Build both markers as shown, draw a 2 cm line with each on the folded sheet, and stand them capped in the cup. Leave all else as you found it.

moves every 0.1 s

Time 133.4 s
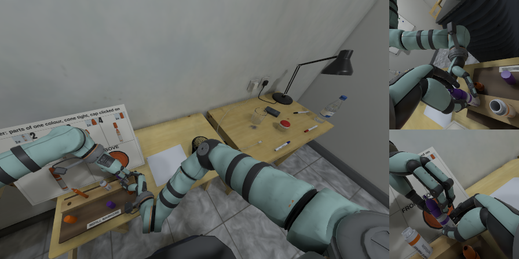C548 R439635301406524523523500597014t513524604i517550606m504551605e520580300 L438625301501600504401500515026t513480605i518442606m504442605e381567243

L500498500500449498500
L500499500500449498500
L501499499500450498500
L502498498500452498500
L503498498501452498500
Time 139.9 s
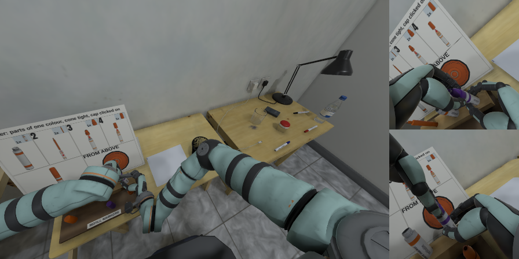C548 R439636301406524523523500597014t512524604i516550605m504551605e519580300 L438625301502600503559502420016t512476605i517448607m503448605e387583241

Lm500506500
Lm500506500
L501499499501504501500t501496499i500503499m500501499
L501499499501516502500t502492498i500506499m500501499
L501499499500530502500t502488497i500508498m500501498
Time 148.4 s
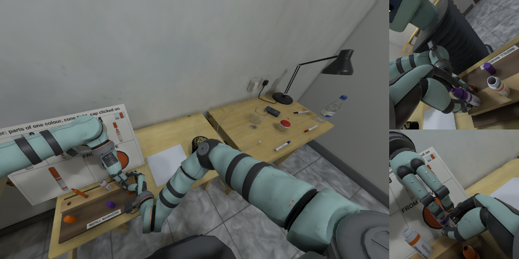C548 R439635301406524523523500597014t513524604i519550606m503551605e520580300 L439625300501600504423498564026t512480605i518442605m504442605e389561255

L500499499500448497500
L500499500500448497500
L500498500500449498500e481491469
L500498499500449498500
L501498499501452498500
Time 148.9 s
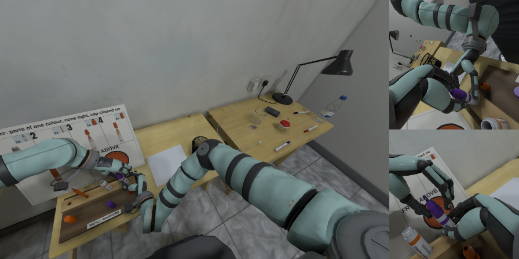C548 R440635301406524523523500597014t513524604i519550606m503551605e520580300 L438625301500600503402500480026t512480605i518442605m504442605e377558238

L501499498501457498500
L502498498500459497500e495504487
L503498498500458497500
L502499499500455499500
Rt504519493i498487494 L501498500501452499500
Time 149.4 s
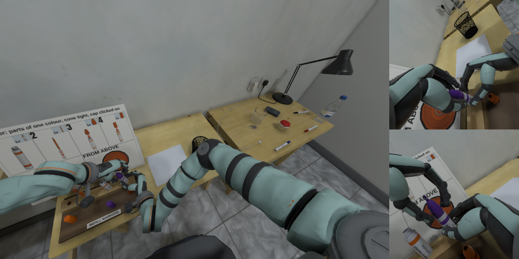C548 R440635301406524523523500597014t513524604i519550606m503551605e520580300 L439625300501600502458502409025t512480605i518442605m504442605e375561231

L501497501501449499500
L501497500501448499500
L501498500501450499500t500494500i500503500m500503500
L501498500500457500500t500493500i500505500m500505500
L501498499500468501500t500493499
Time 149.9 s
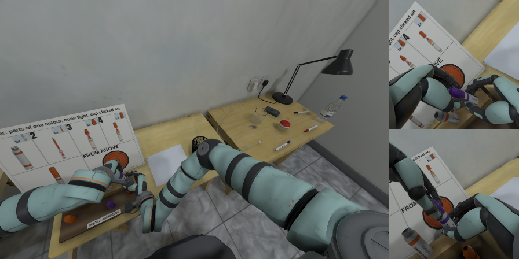C548 R439635301406524523523500597014t514524604i519550606m503551605e520580300 L438625301502600503547502412019t512476605i518444605m504444605e384578240

L502497499501483501500t500494499i500505500m500505500
Lt500499500i499500500m500505500
Lt501497499i499502499m500501499
Lt502492498i499504499m500501499
L501499499499503501500t502490497i500505499
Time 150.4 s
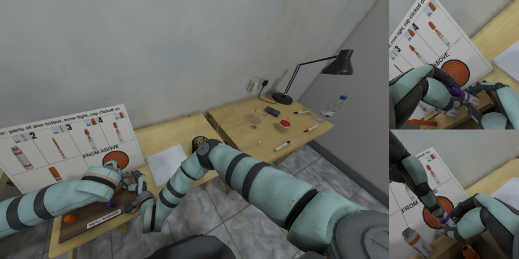C548 R439635301406524523523500597014t514524604i519551606m503551605e520580300 L438625301501600504559503420015t512474605i517446605m503447605e387581242

Rt502518494i498486495 L501499499499514501500m500502499
L501499499500528502500t501492498i500506498
L501499499500540502500m500503499
L500499499500548501500t500491498i500507498
L500498499501551501500t500490497e480466479
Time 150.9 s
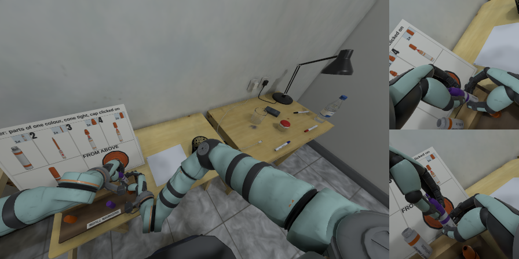C548 R439635301406524523523500597014t514525604i518551606m503552605e520580300 L438625301500600503506503400014t513473605i518446605m503447605e379573234

L501498499501551501500t500489496i499507498
L501499499500548501500i499507498
L501498499500546501500
L500498500501544500500t500490497
L499498501501542500500
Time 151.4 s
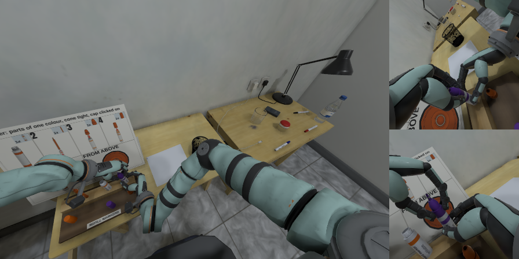C548 R440635301406524523524500597014t514524604i518551606m503551605e520580300 L438626300500600504425502434013t514472604i517446605m503448605e375556234

L500498501500544501500
L502498499500548501500t496490497i500508498
L503497499500547501500
L502497499500540501500
Rt501519494m501496499 L502498499500529500500
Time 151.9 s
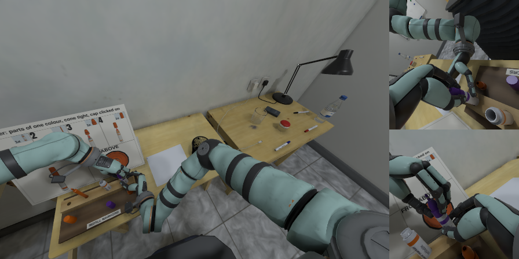C548 R440635301406524523524500597013t515524604i518550606m503550604e520580300 L438625301501600505401500511012t516472604i518447605m503448605e380560243

L502498499500514500500t493490497i500506498m501503499
hold
hold
L503498500t494492497i500504499m500502499
Rt499519494 L504497500499500501500t498497499i500501500m500501500
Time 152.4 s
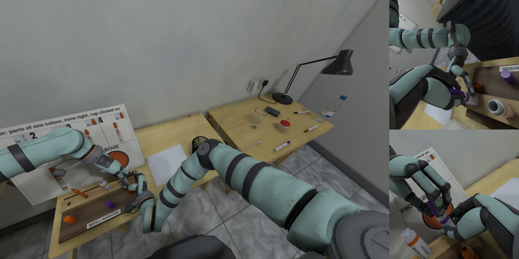C548 R440635301406524523524500597013t515524604i518550606m504550604e520580300 L438625301502600505403500522012t516472605i518448605m504448605e382561246

L504491500499496501500t500501500i500499500m500499500
L502484499500491500500t500501500i500499500
L499475498500485499500t499501500i500497500m500498500
R500497499 L495471495499478499500t499503500i500496500m500496500
R501491500 L483477489498472500500t499506500i500494500m500494500e484476470
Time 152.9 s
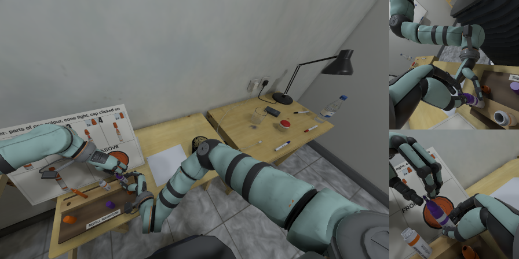C548 R439635301406524523523500597013t513524604i518550606m504551605e520580300 L437616300500600503400500499017t516475605i518446605m503446605e378554240

R501485500 L471485484498469500500t498507500i500494500m500494500e483476461
R501479499 L469491483498471499500t497505500
R502476500500500501500 L472495485498476500500m500499500
R504474502498501503500i499493497m500496499 L480497489498483500500m500504499
R506475504495502507500t503509496i499493497m500496499 L489497493499489500500t499501500
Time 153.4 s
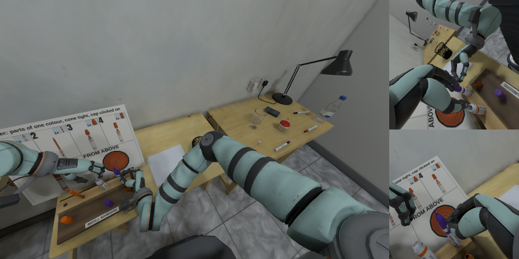C548 R440624302405523523524502597000t512536601i517542603m504546603e522575305 L422612293500600500412500452030t513481605i518440605m503439605e371544221

R510484506489503514500t501493503i501504502m499502502e513498508 L495498496
R509494505491503512500t501496503i501501502m499499502
Rt501498503i501500502m499498502
Rt501502501i500497500
Rt500504500i500497500m500497500
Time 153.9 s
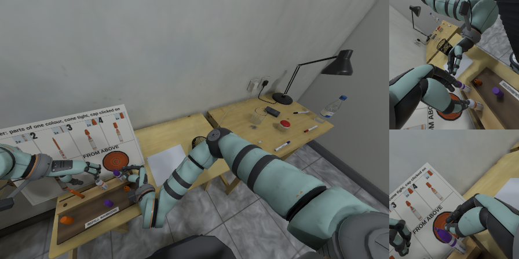C548 R442620304404512524526515595000t512533604i518543606m503543605e526575307 L421611292500600500414500448030t513482605i518440605m503440605e371543219

Rt500503499m500499499
R502502499501499499500t500499500i500501500m500502500
R502507499502498498500t500492500i500511501m500510500
R501510498503497497500t500486500i501516500m500514500
R501511498503497496500t500486500i500517500m500514500
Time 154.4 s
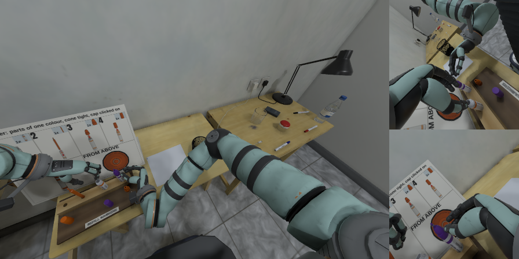C548 R442623303404514523524513596004t512530604i518547606m503548605e525575306 L421611292500600500414500448030t513482605i518440605m503440605e371543219

R501511498503497495500m500511500
R502511498504497496500
R502511498504497496500
R501512498503497496500e498504497
R499511499503497496500e499506497
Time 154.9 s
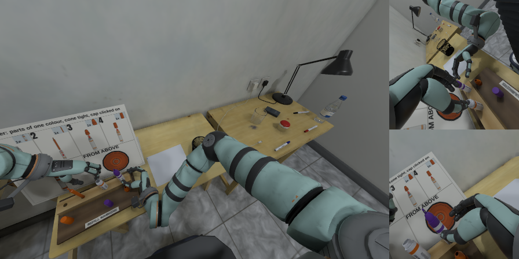C548 R443631302404521518519504598030t512518604i518561606m503561605e524577304 L421611292500600500414500448030t513482605i518440605m503440605e371543219

R496510499503497496500e498506496
R492507500
R487503501
R486501502
R488499501
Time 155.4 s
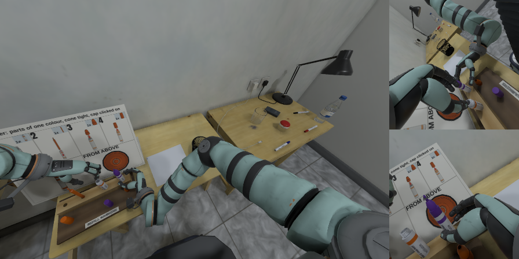C548 R437635303404524516516500599030t512518604i518561606m503561605e520579301 L421611292500600500414500448030t513482605i518440605m503440605e371543219

R493498501
R498498500
hold
hold
Rt500504500i500494499m500496500
Rt500506500m500495500
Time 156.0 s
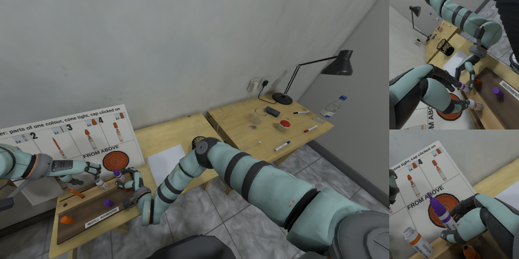C548 R435635303404524516516500599029t512518604i518560606m503560605e519579300 L421611292500600500414500448030t513482605i518440605m503440605e371543219

Ri500494500
Rt500505500i500496500m500495500
Rt500504500i500496500m500495500
Rt500504500i500495500m500495500
Rt500501500i500499500m501500500
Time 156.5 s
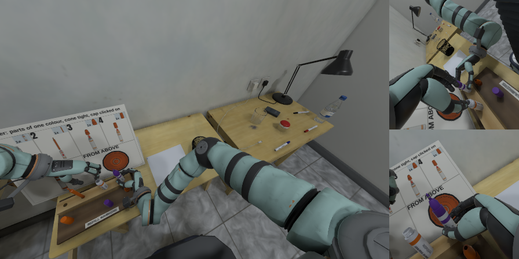C548 R435635303404524516516500599017t512524605i518553606m503554606e519579300 L421611292500600500414500448030t513482605i518440605m503440605e371543219

Rt501509498i500495499m501498499
Rt502516495i499491497m500496498
Rt502519493i499489496m500494498
Rm500494497
Rt502518493i500487495m500492497
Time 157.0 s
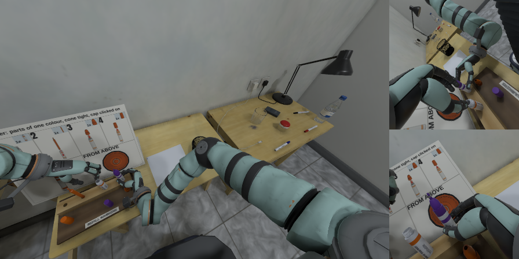C548 R435635303404524516516500599014t513527604i517553605m503554605e519579300 L421611292500600500414500448030t513482605i518440605m503440605e371543219

Rt502518494
hold
hold
R501492499
R501484499
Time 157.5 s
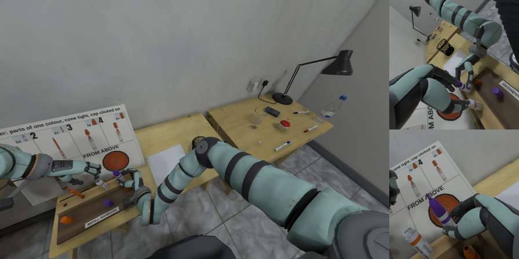C548 R435635303404524516516500599014t512526604i518552605m503553605e519578301 L421611292500600500414500448030t513482605i518440605m503440605e371543219

R501481499
R501480499
R500480500
R500484499
R501490500
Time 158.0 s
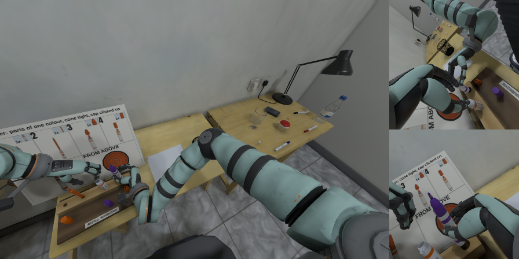C548 R435625303404524516516501599014t512526604i518552605m503553605e520572304 L421611292500600500414500448030t513482605i518440605m503440605e371543219

hold
hold
hold
R502492500499500501500
R505486501496501504500
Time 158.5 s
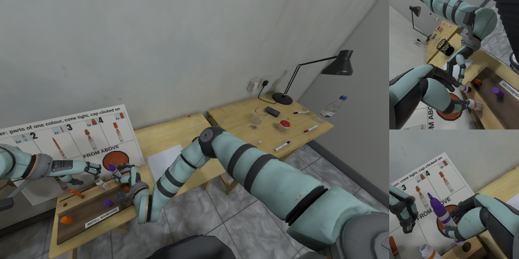C548 R435624303404524516516501599014t512526604i518552605m503553605e521571305 L421611292500600500414500448030t513482605i518440605m503440605e371543219

R511489505489504512500
R517496510482506520500
R520499512477508525500
R522500513474509528500
R523500513474509529500e529519502
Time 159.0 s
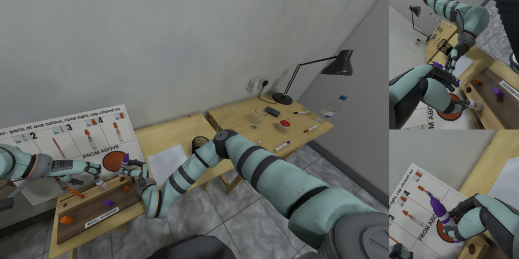C548 R443620309403494525520543588014t512526604i518552605m503553605e534579308 L421611292500600500414500448030t513482605i518440605m503440605e371543219

R523500513474509529500e528517500
R522500513473509529500e528517498
R522499513473509529500e528516497
R522499512474509529500e527516495
R521500512474509529500e527515494 L502498500500499500500
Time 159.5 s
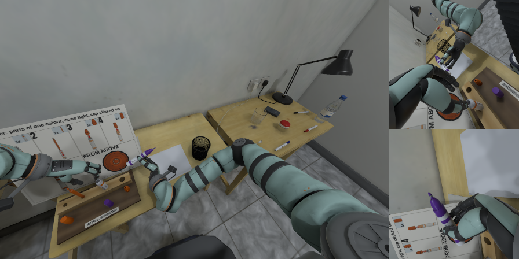C548 R455619317420465549499583556014t512526604i518552605m503553605e550588307 L421611291500600500414500448030t513482605i518440605m503440605e371543219

R521501512474509529500e526514493 L508498503499497499500
R521502512474510529500e525514491 L517499508498494497500
R521503513474510529500e524513490 L528499516497490495500
R521504513474510529500e524512489 L537498522495486493500
R521505513474510529500e524512489 L543498525494484491500
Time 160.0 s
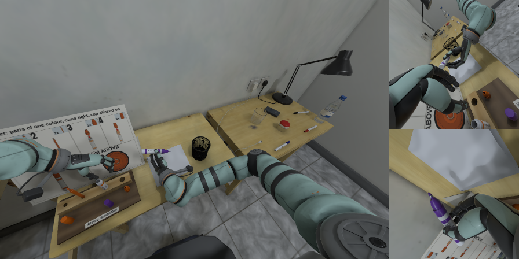C548 R468622326458465584450586511014t513526604i518552605m503553605e564596302 L432612298508600495424503435030t513482605i518440605m503440605e373546229

R521505513474510529500e523511488 L546499525495483491500
R521504513474510529500e523509488 L546499525495483491500
R521503513475510529500e523507487 L545500525495483490500
R521504514475510529500e522507487 L542508523495484491500
R521504514475510528500e521506487 L536517519496485492500
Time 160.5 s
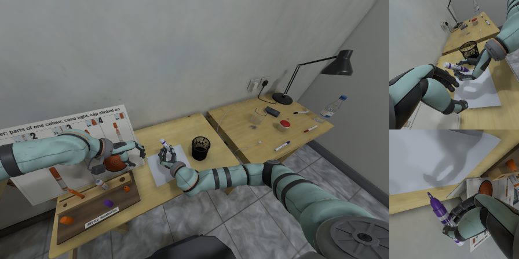C548 R480626334488498599411545490014t513526604i518552605m503553605e577601294 L457613312528595489448505415030t513482605i518440605m503440605e382550249

R517505511479508523500 L526526514497488494500
R513507508485506518500 L517533509498492496500
R508511504492503510500 L511536505499494497500
R503513501497501503500 L507538503499494497500
R500508500 L506538503499494497500
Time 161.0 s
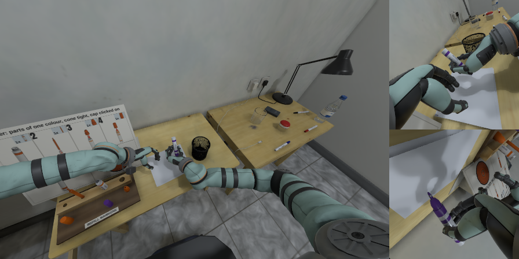C548 R486633338495521598402516491014t513526604i518552605m503553605e582604289 L467632318538592489463504407030t513482605i518440605m503440605e389566255

R500502499 L507536503499495498500
L506529502500496499500
L503520501500497499500
L501509499
hold
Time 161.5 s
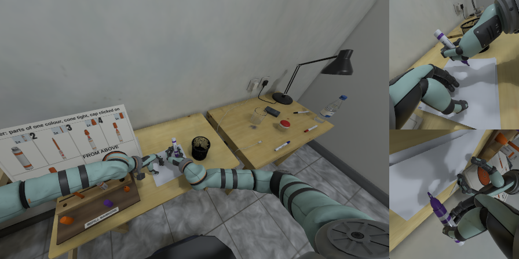C548 R486633338495521598402516492014t513526604i518552605m503553605e582604288 L469645319541590490469503405030t513482605i518440605m503440605e394578254

L500499499
hold
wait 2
R499498499
hold
hold
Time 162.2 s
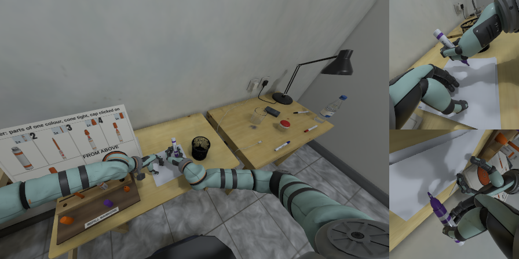C548 R486633338495521598402516492014t513526604i518552605m503553605e582604288 L469646319541591490469504405030t513482605i518440605m503440605e394578254

hold
R500501499 L501503499
R499503499 L501508499501500500500
R499504500 L500508499
R500504500 L500505499
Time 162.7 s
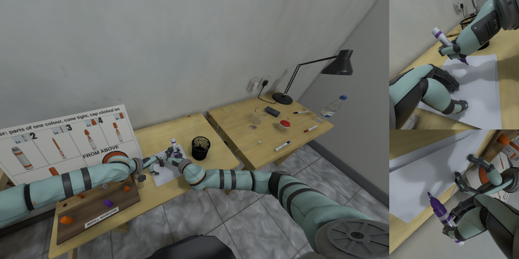C548 R486635339495521598402516492014t513526604i518552605m503553605e581605288 L469649319541591491469504405030t513482605i518440605m503440605e395580254

R501504499 L500502499
R501503500 Lm500499501
R503501501
R505499502
R506499503t502520493m501494498 L500501498m500498502
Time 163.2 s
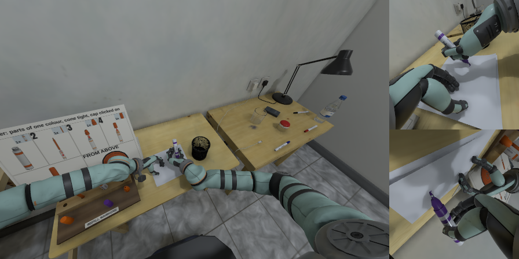C548 R487637340495521598402516491014t513526604i518552605m503553605e582605287 L469649320541591491469505405030t513482605i518440605m504440604e395580254

R506499504
R506498503 Lm499498502
R506498503
R506498503 Lm499497502
R505498503
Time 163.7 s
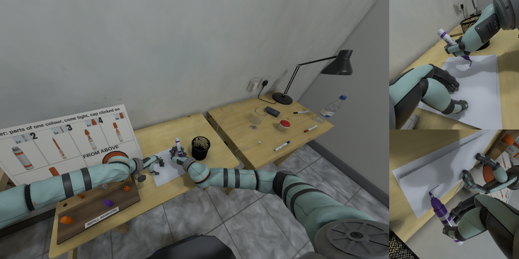C548 R491637342495521598402516491014t512526604i518552605m504553605e585604288 L469649320541591491469505405030t513482605i518440605m504440605e395581254

R503496502
R502493501e501495505
R502490500e502494506 Lm499496502
R502487500e503494505
R501489500e502495504
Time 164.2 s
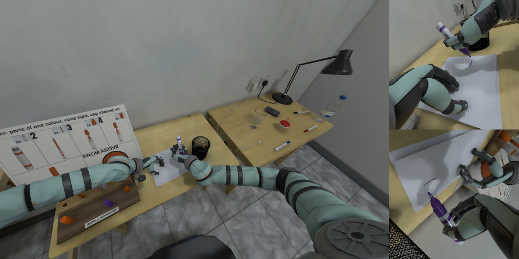C548 R492633342495521598402516491014t512526604i518552605m504553605e586601289 L469649320541591491469505405030t513482605i518440605m503440605e395581254

R501492501
hold
R500497500
Lm499495502
hold
L500501498
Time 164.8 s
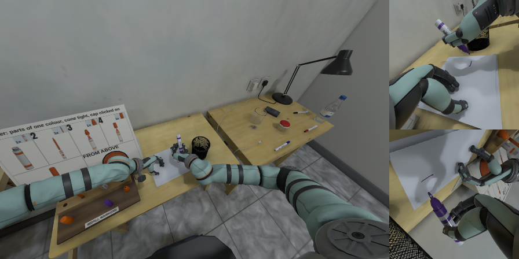C548 R492632343495521598402516492014t512526604i518552605m504553605e587600290 L469649320541591491469505405030t513482605i518440605m503440605e395581254

L500495498
L499487498
L495476494500502501500m500499500
L490468488501504503500m501503499
L482469480502507505500
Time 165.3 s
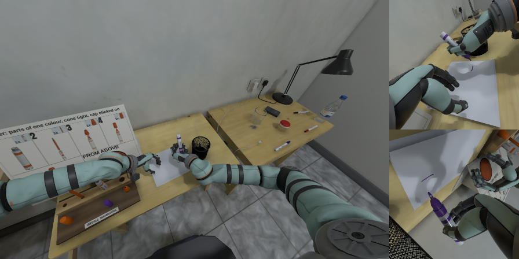C548 R492631342495521598402516492014t512526604i518552605m504553605e587600290 L465638316538592491465505406031t513482605i518440605m503437606e390574252

L475474474503509506500m501503499
L471484470504511508500
Rt503520493i498488496 L468494467504513510500
L467497466504514510500
L467498465504514510500e484471478
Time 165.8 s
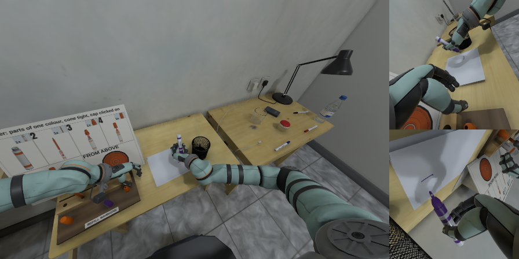C548 R492632342495521598402516491014t513526604i517553605m504553605e587600290 L447633299520598493444505417030t513482605i518440605m504439606e378559241

L467499465504514510500
L467499466504513510500
L470499469504512509500
L474499472503511508500
L480499479502509506500
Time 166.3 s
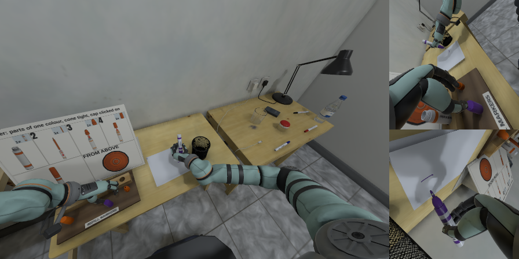C548 R492631342495521598402516492013t514526604i517553605m504553605e587600290 L430633283502600499427501432030t513482605i518440605m504439606e372547227

L488499486501506504500
L495499493
hold
L501499499
Rt501519493
L501499499
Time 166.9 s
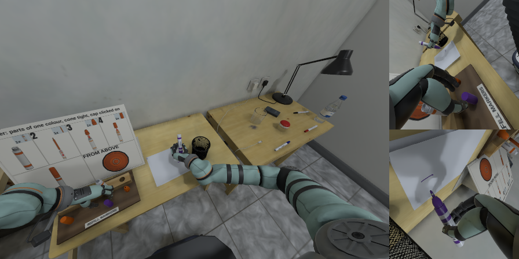C548 R492632342495521598402516492013t514526604i517553605m504553605e587600290 L428633281500600499424499435030t513482605i518440605m504439606e371544224

L502503499501500500500
L503508500
L502511500501500500500
L501512499
L501511498
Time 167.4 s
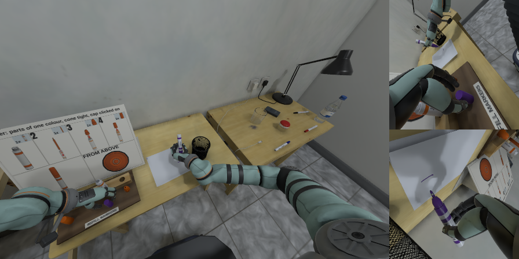C548 R492632342495521598402516492013t513526604i517553605m504553605e587600290 L428639281500600500424500435030t513482605i518440605m504439606e371548225

Rt500519493 L501508499
hold
hold
L501499499
Lt500494500i500504500m500506500
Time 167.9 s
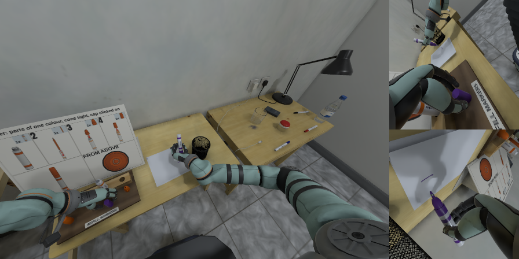C548 R492632342495521598402516492013t512527604i517553605m504553605e587600290 L428641281500600500424500435030t513482605i518440605m504439606e371550225

hold
Li500504500m500506500
Lt500495500i500504501m500506500
Lt500496500i500504501m500506500
Lt500495500i500505500m500506500
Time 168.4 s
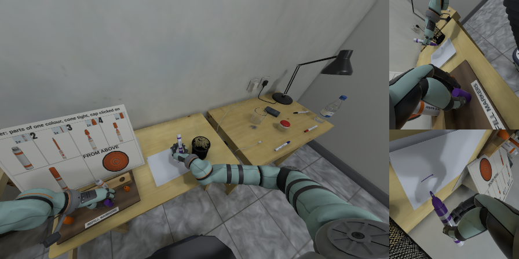C548 R492632342495521598402516492013t512527604i517553605m504553605e587600290 L428641281500600500424500435015t513475605i518446606m504449606e371550225

Li500508499m500502499
Lt500498499i500503499m500502499
Lt500490497i499506498m500503498
Lt501483494i499509497m500505498
Lt501484495i499509497
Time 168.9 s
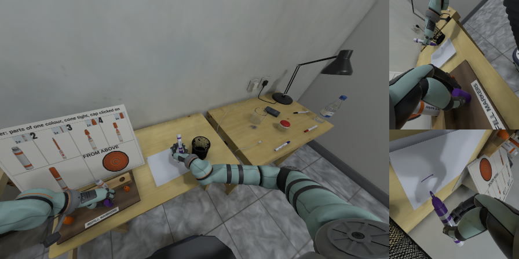C548 R492632342495521598402516492013t512527604i517553605m504553605e587600290 L428641281500600500424500435012t512473604i518448606m504450605e371550225

Lm500505498
Lt502486496i499510497
hold
hold
R500491499502500499500
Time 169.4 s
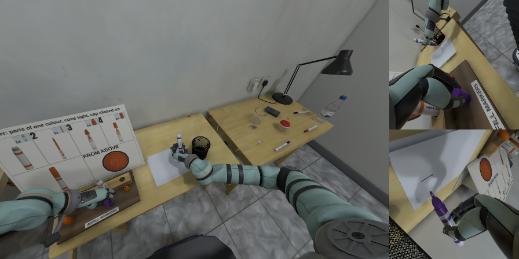C548 R492632342495521598402516492013t512527604i517553605m504553605e587600290 L428641281500600500424500435012t513473605i518448606m503450605e371550225

R500485498504499496500
R498488495510496488500
R495494493517493479500
R494496492522491474500t500518493i501487495
R493496491525489471500e489486517
